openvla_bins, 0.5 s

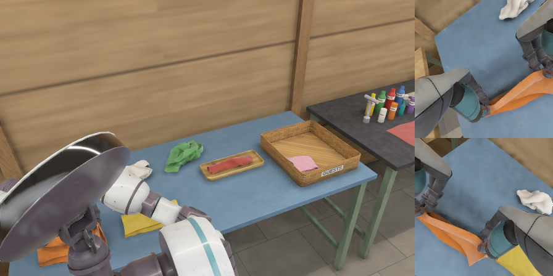R -462 349 1341, 23 97 8, -31 0 95, 0, tips 23 44 154, 32 64 155, 3 60 154. L -629 394 1287, 24 97 9, 31 1 -95, 0, tips 22 -41 154, 29 -60 154, 7 -62 154. Base. Camera 1898, -4 -84 -55

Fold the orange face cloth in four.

120 132 158 112 132 122 0 128 128 128 128 128 128 128 128 128 120 132 158 112 132 123 0 128 128 128 128 128 128 128 128 128 128 128 128
